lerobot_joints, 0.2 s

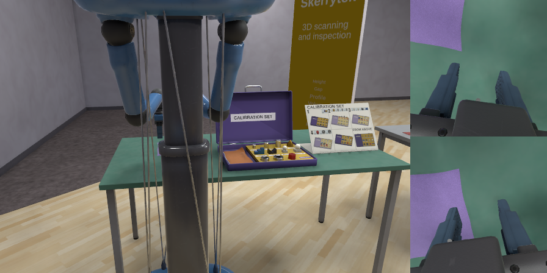R joints -16 14 90 0 -104 104, 503 -97 137, 0 0 -100, -100 -3 0, 49. L joints -16 13 91 0 -104 -73, 498 96 138, 0 0 -100, -100 -3 0, 49. Torso joints 801. Base. Camera -1087 59 594, 95 -13 -29, -14 -99 -1
{"right_j1.pos": -15.7, "right_j2.pos": 13.7, "right_j3.pos": 90.0, "right_j4.pos": 0.1, "right_j5.pos": -103.6, "right_j6.pos": 104.0, "right_grip.pos": 52, "left_j1.pos": -16.0, "left_j2.pos": 13.1, "left_j3.pos": 91.1, "left_j4.pos": -0.1, "left_j5.pos": -104.2, "left_j6.pos": -72.5, "left_grip.pos": 52, "t1.pos": 800.7, "forward.pos": 0.0, "left.pos": 0.0, "turn_left.pos": 0.0}

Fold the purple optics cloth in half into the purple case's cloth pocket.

{"right_j1.pos": -15.5, "right_j2.pos": 13.7, "right_j3.pos": 90.4, "right_j4.pos": 0.1, "right_j5.pos": -104.0, "right_j6.pos": 103.9, "right_grip.pos": 52, "left_j1.pos": -16.2, "left_j2.pos": 13.2, "left_j3.pos": 91.4, "left_j4.pos": -0.1, "left_j5.pos": -104.7, "left_j6.pos": -72.4, "left_grip.pos": 52, "t1.pos": 794.5, "forward.pos": 0.0, "left.pos": 0.0, "turn_left.pos": 0.0}
